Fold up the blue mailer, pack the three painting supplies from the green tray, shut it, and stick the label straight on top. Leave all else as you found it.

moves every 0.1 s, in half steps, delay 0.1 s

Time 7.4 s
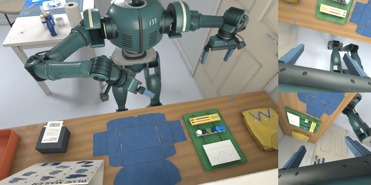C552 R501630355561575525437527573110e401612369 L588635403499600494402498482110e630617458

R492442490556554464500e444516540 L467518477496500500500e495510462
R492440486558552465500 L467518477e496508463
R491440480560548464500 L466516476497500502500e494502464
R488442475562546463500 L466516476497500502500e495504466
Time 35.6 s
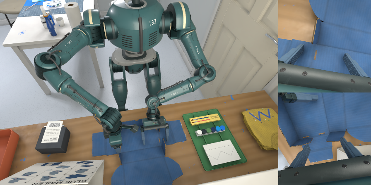C552 R473688322500600499518499402085e414606363 L520706329511576436401500484110e581650396

R508506448
R505510468
hold
R500502496
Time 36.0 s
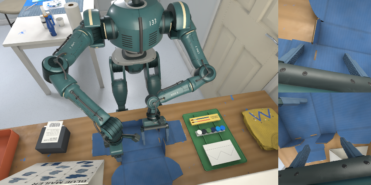C552 R475688314500600500518500402085e421608361 L520706329511576436401500484110e581650396

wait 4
R501504497
hold
R501504497
hold
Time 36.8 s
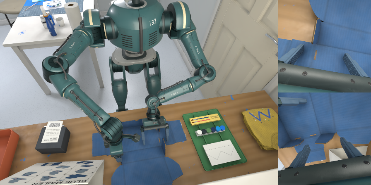C552 R475688314500600499518499402085e421608361 L520706329511576436401500484110e581650396

hold
R500524496
R499546494
R498556497
R500550500500502500500
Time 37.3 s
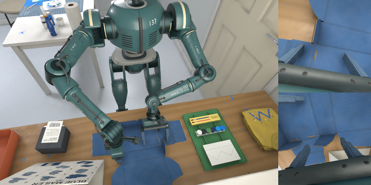C552 R475694314500600500518500402085e422611361 L520706329511576436401500484110e581650396

R500532500
hold
hold
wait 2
R499510510
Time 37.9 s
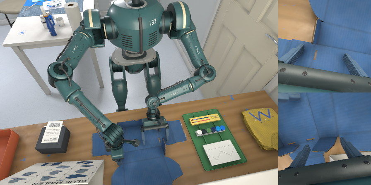C552 R475699314500600499517499401085e423615361 L520706329511576436401500484110e581650396

R496514523503500501500
R495504528507500501500e491490500
R496488530510500501500
R494486535513500502500
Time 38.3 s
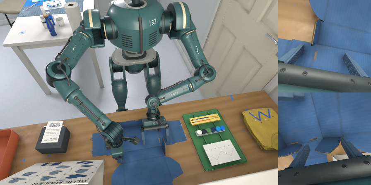C552 R474700317500600501517501401086e421614361 L520706329511576436401500484110e581651396

R492490539511500503500
R493496541
R492500543
R492506543505498502500
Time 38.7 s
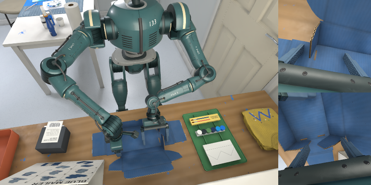C552 R473695324499600504517504401086e417610362 L520706329511576436401500484110e581651396

R493510541503498501500
R493514541500502500500
R494518538497504499489
R494520526497502499500
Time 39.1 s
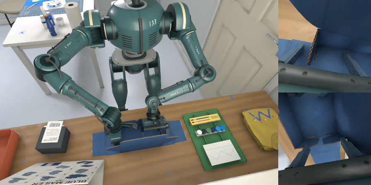C552 R472694332500600501516501401086e411609364 L520706329511576436401500484110e581651396

R495524519498500501481
R497526511497500502500
R497526504496502500500
hold
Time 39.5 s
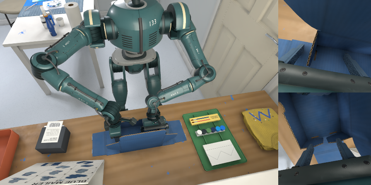C552 R471695335500600497516497401063e409608365 L520706329510576436401500484110e581651396

hold
R497528504503500501500 L507504501505494497500
L507482505512494498460
R497526504503500501500 L503450526519498501460
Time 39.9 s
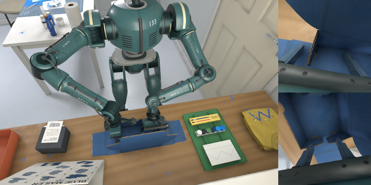C552 R471695335501600497515497401062e409608365 L520706329511577437401500483110e581651396

L498424547526500506460
L511424553532500505460e531458494
L529434548535500506500e538456499
L554456539534500508500
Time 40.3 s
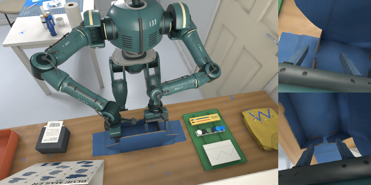C552 R471695335501600497515497401062e409608365 L521692338508587452402500483082e585644394

L573480533535502510500
L586498528535502513500
L592510522536502515500
L592530509535502513500
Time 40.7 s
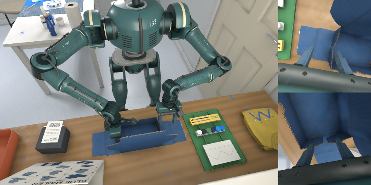C552 R471695335501600497515497401062e409608365 L536686346501597475401496484060e598639400

L582550496531500510500
L555576492522500506500
L528590493513500502500
L511578496
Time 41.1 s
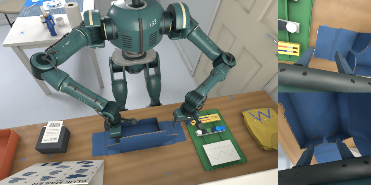C552 R471695335501600497515497401062e409608365 L552696347492600496402491483060e604641407

L503554498500500500500e494514501
L500528500
hold
hold
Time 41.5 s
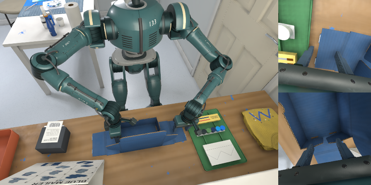C552 R471695335501600497515497401062e409608365 L554707347492600498402492483060e603645407

R496528505503500501494
hold
hold
hold
R497526504
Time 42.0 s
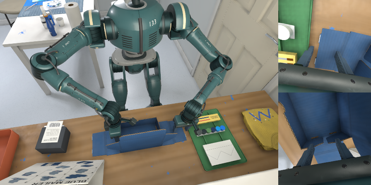C552 R471695335501600497515497401055e409608365 L554707347492600498402492483059e603645407

hold
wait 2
L485510497
L473508497
L470506496
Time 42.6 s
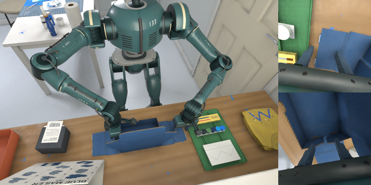C552 R471695335501600497515497401055e409608365 L553707347493600498402493483062e602645407

L477504496
L485500497
L487492498
L485476497499500510500
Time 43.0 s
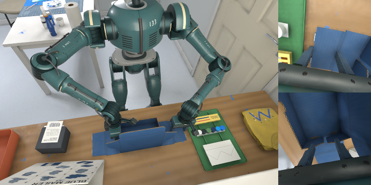C552 R471695335501600497515497401055e409608365 L551707347493600499402493483062e601645406

L482462496497500515500
L474454494497500520500
L464452493498500522500
L457458492496502523500
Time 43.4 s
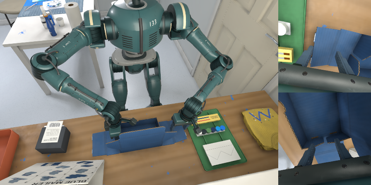C552 R471695335501600497515497401055e409608365 L549700346486599497403486482063e603644407

L450468493496502523507
L454484491496502521500
L468498495498502517490
L510506501497502515500
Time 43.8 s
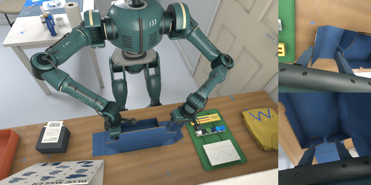C552 R471695335501600497515497401055e409608365 L543692345476597496405475483062e603643406

L552510508497500515470
L575512511497500515500
L578512512499500514468e544492555
L573522512500500512500
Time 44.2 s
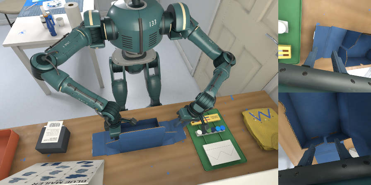C552 R471695335501600497515497401055e409608365 L551693347465594493408465484035e609643414

L562534509499500510474
L531542503
L503544498
L492530498
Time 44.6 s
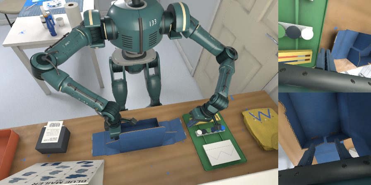C552 R471695335501600497515497401055e409608365 L563698349459591492411458484003e614644422

hold
hold
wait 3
L501502497
L500504496
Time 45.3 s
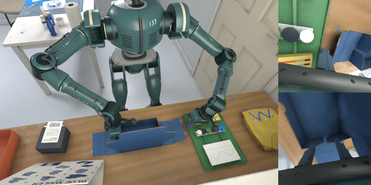C552 R471695335501600497515497401055e409608365 L563702349459591492411458484000e613645422

hold
hold
hold
R497524504503500501504 L476512495
R496524505 L453520489
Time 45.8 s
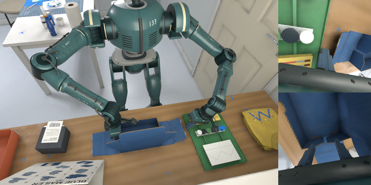C552 R471695335501600497515497401055e409608365 L563703349459591492411458484000e613645422

L446506489500500504500
L451482490499500507500
L454464491
L457458489498500497515
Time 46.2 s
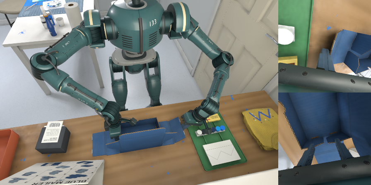C552 R471695335501600497515497401058e409608365 L553703347456590492412456484000e609648418

L464454485492500486500
L467454482486500478528e492474470
L466456480482498471500
L462458477480496468525
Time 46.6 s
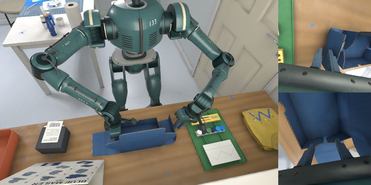C552 R471695335501600497515497401058e409608365 L545693345465593487408463486020e608644413

L459464475480496468500
L456472474478494469522
L454482475473492472500
L455492477470492475516
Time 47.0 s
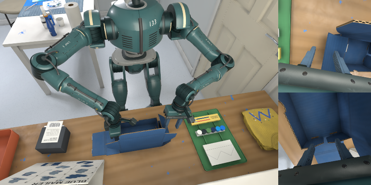C552 R471695335501600498515497401058e409608365 L536685340488595473402484487054e600640403

L462506477470494480500
L470518480471496484500
L476530481473496488500
L477536483475496489496
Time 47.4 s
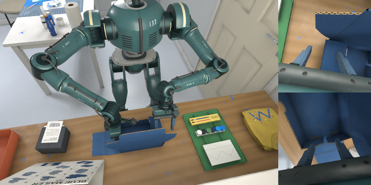C552 R471695335501600497515497401058e409608365 L529685336503589454401496485070e592641397

L482540487477498492500e477520496
L490544490481500495492
L496546493
L501546497497500499485
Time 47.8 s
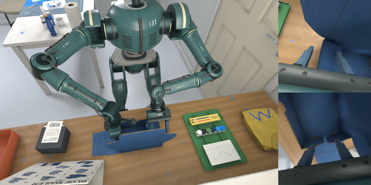C552 R471695335501600497515497401057e409608366 L524693333511577437401500483058e587646396

L507548501
L517556502507498496476
L520548503
R496526505501500502500 L509516500501500497481
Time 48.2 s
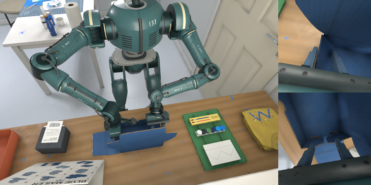C552 R471695335501600498515498401057e408608366 L524701333511576436402499483035e586650398

L513510499503500489500
L513506499505500484500
hold
hold
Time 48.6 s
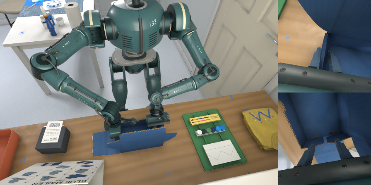C552 R471695335501600497515497401057e408608366 L525703333514576437401504483021e585651398

L506502499503498496495
L506502499503498496490
L506502499
L506502499500498496491
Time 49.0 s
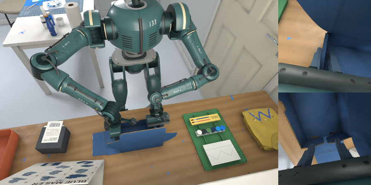C552 R471695335501600497515497401057e409608366 L526703333515576437402505483018e585650398

L505502497500498496491
R497524504 L503504498502498495492
L503504498502498495493
L503504498502498495493
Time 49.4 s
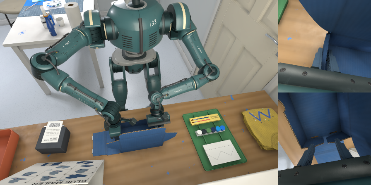C552 R471695335501600497515497401057e409608366 L526702333514576437401505484014e586650398

L501502497500498496493
L501502497
hold
hold
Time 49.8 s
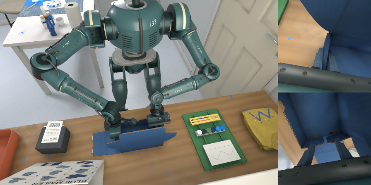C552 R471695335501600497515497401057e409608365 L526702333514577437401505483011e586650398

hold
hold
hold
hold
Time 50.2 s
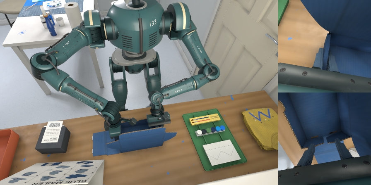C552 R471695335501600497515497401057e409608365 L526702333514577437402505483010e586650398

hold
hold
hold
L498504497e491494491
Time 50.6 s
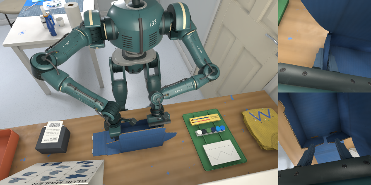C552 R471695335501600497515497401057e409608365 L527703333514577437402505483010e586650398

L499512498
L501522497
L501526497
L502530499502498495510
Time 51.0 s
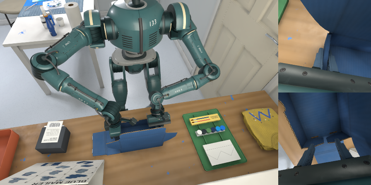C552 R471695335501600497515497401057e409608365 L527703333514576437402504483010e586650398

L502530499503498494506
hold
L501524497
hold
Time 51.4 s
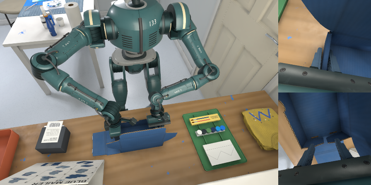C552 R471695335501600497515497401057e409608365 L527704333515577438402506483016e586650398

L500524496
L500526496496498497484
hold
hold
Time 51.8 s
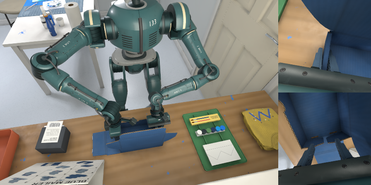C552 R471695335501600497515497401057e409608365 L527704334515578439402506483012e586650398

hold
hold
hold
L503530496
L503536496496500493510
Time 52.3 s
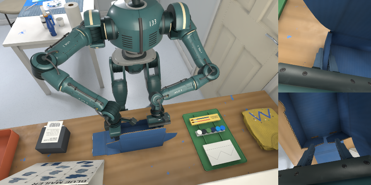C552 R471695335501600497515497401058e409608365 L527704334514578439402504483010e586651398

L503536496496500493508
hold
L503532496
hold
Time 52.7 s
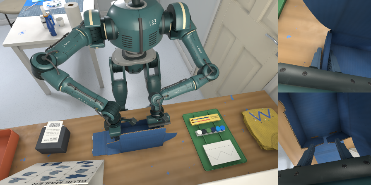C552 R471695335501600497515497401058e409608365 L527705334515578439402505483018e585651398

L503534496
hold
L503536496
hold
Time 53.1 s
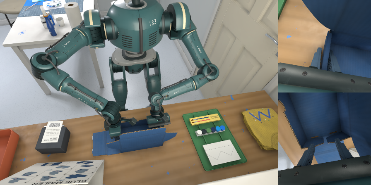C552 R471695335501600497515497401057e409608365 L527705334515578440402506483018e585651398

hold
hold
hold
R496510505 L500516496493500504500
R496494505 L497498495491498509482
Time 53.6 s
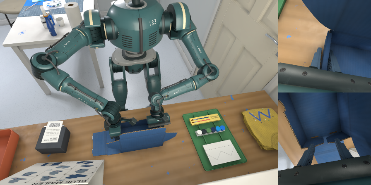C552 R471695335501600497515497401057e409608365 L527705334515578440402506483018e585651398

R497472511 L499494494490498506500
R494454515500504500460
R472464507504530495460 L499500498494500501500
R450486496510558490460e449494528
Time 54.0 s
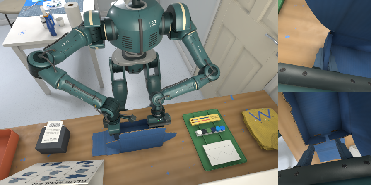C552 R470689337500600498514498401056e406605367 L526704333511578438402501483009e587651399

R440496490511570487460e447502532 L509502500
R440496490511572487462e443502538 L516502500
R440498490511572487500 L514504501
R441500489513572486500
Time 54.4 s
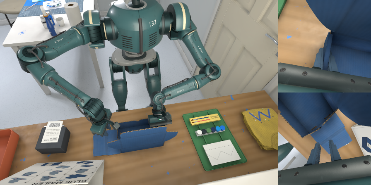C552 R458687336509600503467506406020e395605374 L528704333511577437402500482009e589651400

R442506486515570485500
R443516484516568484500
R446532482522568481500e472520527
R449546478524566477500e482528517
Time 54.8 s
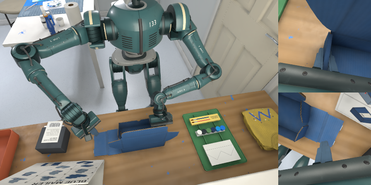C552 R447687333521598505429519432000e385609382 L528704333511577437402500482009e589651400

R455566477522558478500e494534506
R463576479520548482500
R479552487510528490500
hold
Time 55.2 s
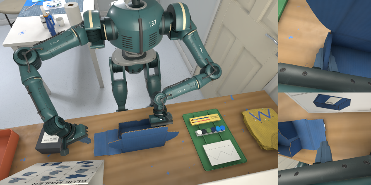C552 R436701328540591508411541480000e383616384 L528704333511577437402500482009e589651400

L500502500
R500500500500500500500
R500502500
hold
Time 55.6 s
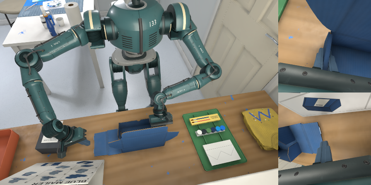C552 R435703328542591507411542484000e383617384 L528704333511577437402500482009e589651400

hold
hold
R501500502
R502498503
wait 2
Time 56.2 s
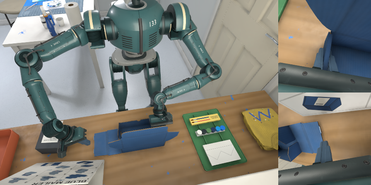C552 R435703328542591507411542484000e383617384 L528704333511577437402500482009e589651400

hold
R500510500 L502500499498500508500
R500520500 L503498501495500516500e524496514
R504524500 L502496499
R513522502 L500498500498502505500
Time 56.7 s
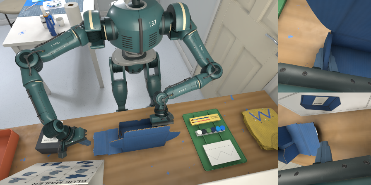C552 R435705328542591507411542484000e383618383 L529704334507577436402494482009e592651402

R528516505
R545504507 L500500500500500500500
R551488509500498496500 L499502498500500491500
R549474510501498493500 L495504498503500485500
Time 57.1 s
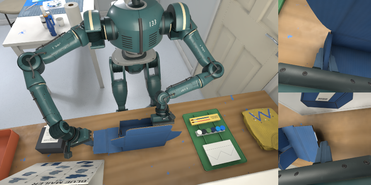C552 R440708329542591507411542484000e385619381 L529704334505577436402492483009e593650402

R553462509 L486508499500500491500
R551458509499500503515 L490510499
R540454503490500510500e505462493 L496512500497500499500
R536454498479500516530e508452493
